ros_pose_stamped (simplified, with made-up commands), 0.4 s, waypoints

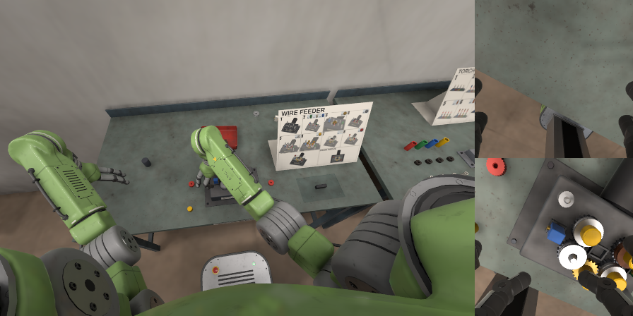R 442 31 136, 0 0 -100, 49 -87 0, 126, tips 18 -74 147, 18 72 147, -18 31 147, -18 -31 146. L 419 423 205, 0 0 -100, 49 -87 0, 126, tips 18 74 147, 18 -74 147, -18 -74 147, -18 74 147. Base. Head -8 58. Camera 101 -8 825, 52 -8 -85, -14 -99 0
right_pose: {position: {x: 0.4424, y: 0.0307, z: 0.1359}, orientation: {x: 0.968, y: 0.253, z: 0.001, w: 0.002}}
right_gripper: {position: 0.1261}
right_thumb: {thumb_x: 0.0183, thumb_y: -0.0741, thumb_z: 0.1465}
right_index: {index_x: 0.0184, index_y: 0.0717, index_z: 0.1467}
right_middle: {middle_x: -0.0184, middle_y: 0.0314, middle_z: 0.1468}
right_ring: {ring_x: -0.0184, ring_y: -0.0310, ring_z: 0.1465}
left_pose: {position: {x: 0.4186, y: 0.4231, z: 0.2051}, orientation: {x: 0.968, y: 0.252, z: 0.000, w: 0.000}}
left_gripper: {position: 0.1261}
left_thumb: {thumb_x: 0.0184, thumb_y: 0.0740, thumb_z: 0.1466}
left_index: {index_x: 0.0184, index_y: -0.0741, index_z: 0.1465}
left_middle: {middle_x: -0.0184, middle_y: -0.0741, middle_z: 0.1465}
left_ring: {ring_x: -0.0184, ring_y: 0.0741, ring_z: 0.1465}
base: {forward: 0.0000, left: 0.0000, turn_left: 0.000}
head: {pan: -0.141, tilt: 1.012}

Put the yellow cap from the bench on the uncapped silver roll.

right_pose: {position: {x: 0.3883, y: 0.1362, z: 0.1264}, orientation: {x: 0.968, y: 0.251, z: 0.000, w: 0.003}}
right_thumb: {thumb_x: 0.0183, thumb_y: -0.0739, thumb_z: 0.1465}
right_index: {index_x: 0.0184, index_y: 0.0721, index_z: 0.1466}
right_middle: {middle_x: -0.0184, middle_y: 0.0313, middle_z: 0.1469}
right_ring: {ring_x: -0.0184, ring_y: -0.0309, ring_z: 0.1465}
left_pose: {position: {x: 0.4188, y: 0.4235, z: 0.2050}, orientation: {x: 0.968, y: 0.252, z: 0.000, w: 0.000}}
base: {forward: -0.0002, left: -0.0001, turn_left: 0.000}
head: {pan: -0.143, tilt: 1.009}
